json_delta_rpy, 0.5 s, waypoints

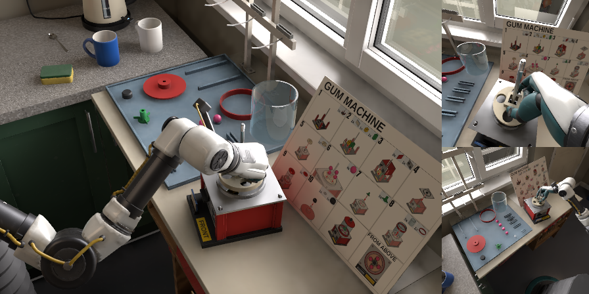R 576 -450 156, 22 42 -88, 89 -45 1, 18, tips 15 24 124, 15 69 125, 6 45 62, -10 43 56, -22 42 51. Base. Camera -37 -1048 969, 51 55 -66, 74 -68 0

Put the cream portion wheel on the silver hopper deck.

{"arm": {"position": {"x": -0.3, "y": -0.1, "z": -5.5}, "grip": 0.03, "thumb": {"thumb_x": 1.9, "thumb_y": 18.6, "thumb_z": -4.9}, "index": {"index_x": 2.5, "index_y": -17.9, "index_z": -4.9}, "middle": {"middle_x": 0.0, "middle_y": -0.4, "middle_z": 0.2}, "ring": {"ring_x": -0.2, "ring_y": 0.3, "ring_z": -0.1}, "little": {"little_x": 0.4, "little_y": 0.0, "little_z": -0.1}}, "base": {"forward": 0.1, "left": 0.0, "turn_left": 0.0}}
